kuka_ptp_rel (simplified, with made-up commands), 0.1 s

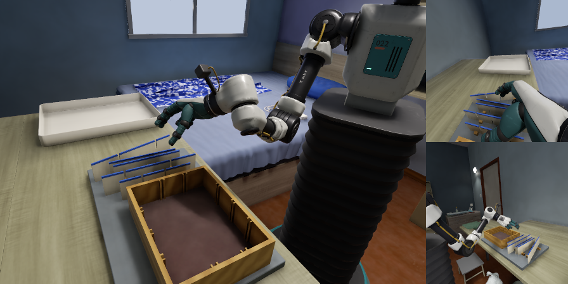R joints 26 6 94 -49 -96 115, 514 -423 206, 60 -36 -71, -48 -88 5, 88, tips 15 -5 124, 24 95 126, 6 100 125, -10 40 67, -22 39 61. Torso joints 361. Base. Camera 951 7 512, -74 -47 -48, -56 82 5

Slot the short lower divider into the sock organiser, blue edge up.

PTP_REL {A1 0.74, A2 0.30, A3 -0.78, A4 1.06, A5 -1.05, A6 -0.79}
GRIP(69.1)
SET_thumb({thumb_x 0.0, thumb_y 5.4, thumb_z -0.2})
SET_index({index_x -0.1, index_y -4.5, index_z 0.7})
SET_middle({middle_x 0.0, middle_y -5.3, middle_z 0.0})
